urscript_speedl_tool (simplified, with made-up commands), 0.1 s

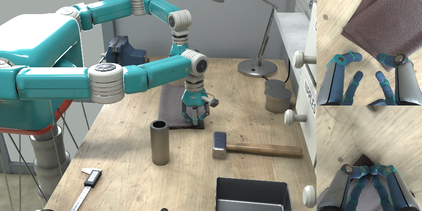R 100 672 1054, 4 100 2, -99 4 11, 4, tips 0 -9 120, 8 0 120, 0 8 120, -8 0 120. L 65 631 1357, 0 100 0, -11 0 -99, 40, tips 0 27 123, 27 0 123, 0 -27 123, -27 0 123. Camera 696, -2 50 87, 100 4 0

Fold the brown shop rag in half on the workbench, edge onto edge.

right: speedl(in_tool([0.000, -0.033, 0.009, 0.00, 0.00, 0.00]), a=5)
right: rq_move(255)
right: set_thumb([0.000, 0.000, 0.000])
right: set_index([0.000, 0.000, 0.000])
right: set_middle([0.000, 0.000, 0.000])
right: set_ring([0.000, 0.000, 0.000])
left: speedl(in_tool([0.000, 0.000, 0.000, 0.00, 0.00, 0.00]), a=5)
left: rq_move(174)
left: set_thumb([0.000, 0.000, 0.000])
left: set_index([0.000, 0.000, 0.000])
left: set_middle([0.000, 0.000, 0.000])
left: set_ring([0.000, 0.000, 0.000])
